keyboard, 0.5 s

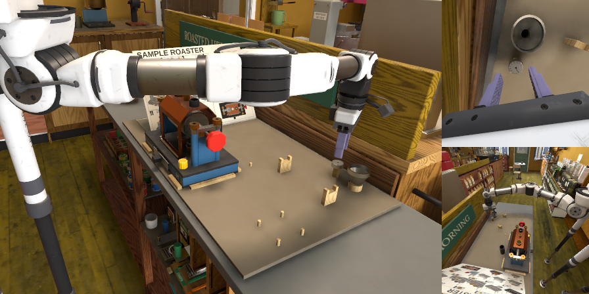R 328 398 777, 0 100 0, -50 0 -87, 48. Base. Camera 494, 1 46 89, 100 -2 0

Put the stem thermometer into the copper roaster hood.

> d1 f11
